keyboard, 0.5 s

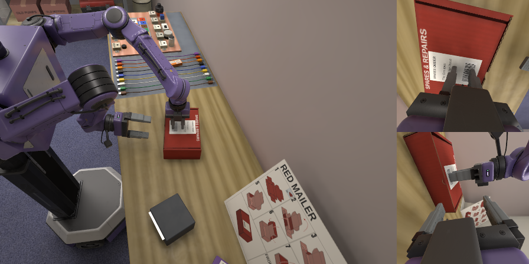R -141 703 554, 98 18 5, 18 -98 0, 94. L -20 746 611, 2 100 0, -100 2 -5, 30. Base. Camera 832, 7 79 61, 100 -9 0

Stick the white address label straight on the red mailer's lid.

R> d1 f1 w1 L> r7
